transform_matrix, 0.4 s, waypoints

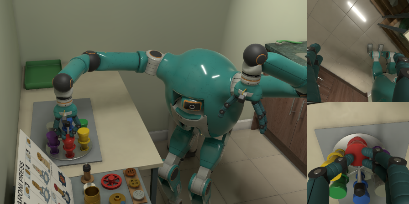R 640 -290 885, -1 0 -100, 71 -70 -1, 13, tips 0 -15 145, 12 15 146, -12 15 146. L 446 341 1092, 0 0 -100, 0 -100 0, 126, tips 0 75 145, 12 -74 147, -12 -74 147. Base. Camera 1442 591 1692, -75 -45 -49, -54 84 5
right matrix: 0.702 0.712 -0.008 0.640 0.712 -0.702 -0.001 -0.290 -0.006 -0.005 -1.000 0.885; gripper: 0.013; thumb: 0.000 -0.015 0.145; index: 0.012 0.015 0.146; middle: -0.012 0.015 0.146
left matrix: 1.000 0.000 0.003 0.446 0.000 -1.000 0.003 0.341 0.003 -0.003 -1.000 1.092; gripper: 0.126; thumb: 0.000 0.075 0.145; index: 0.012 -0.074 0.147; middle: -0.012 -0.074 0.147
base: 0.000 0.000 0.000

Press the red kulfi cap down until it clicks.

right matrix: 0.702 0.712 -0.009 0.609 0.712 -0.702 -0.001 -0.276 -0.007 -0.006 -1.000 0.895; gripper: 0.017; thumb: 0.000 -0.017 0.145; index: 0.012 0.018 0.147; middle: -0.012 0.016 0.146
left matrix: 1.000 0.000 0.002 0.446 0.000 -1.000 0.003 0.341 0.002 -0.003 -1.000 1.092
